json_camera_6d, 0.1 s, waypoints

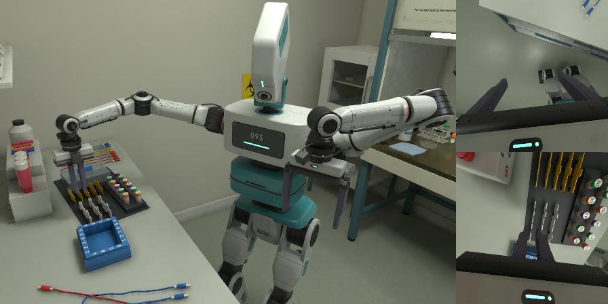R -564 139 1249, -1 92 40, 78 -24 58, 18. L 219 165 871, -2 91 41, -83 -24 50, 128. Base. Camera 781, 2 -91 -41
{"right": {"position": [-0.564, 0.139, 1.249], "rotation": [-0.627, -0.322, 0.709, 0.779, -0.242, 0.579], "gripper": 0.018}, "left": {"position": [0.219, 0.165, 0.871], "rotation": [-0.558, 0.328, -0.762, -0.830, -0.241, 0.504], "gripper": 0.128}, "base": [0.000, 0.000, 0.000]}

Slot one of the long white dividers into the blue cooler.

{"right": {"position": [-0.566, 0.148, 1.255], "rotation": [-0.630, -0.324, 0.706, 0.777, -0.240, 0.582], "gripper": 0.018}, "left": {"position": [0.217, 0.165, 0.871], "rotation": [-0.558, 0.329, -0.762, -0.830, -0.240, 0.504], "gripper": 0.128}, "base": [0.000, 0.000, -0.001]}
